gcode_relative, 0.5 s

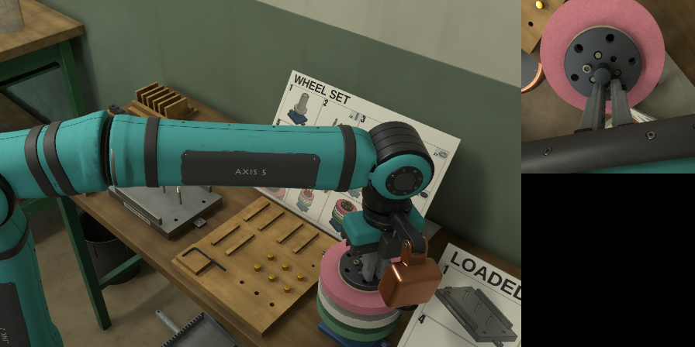R 359 -533 1007, 0 -1 -100, 64 -77 1, 9. Base. Camera -211 -608 1644, 70 34 -62, 44 -90 0

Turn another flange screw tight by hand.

G91 G1 X-0.6 Y0.9 Z-0.1 A-0.1 B0.0 C-8.7 S24.0
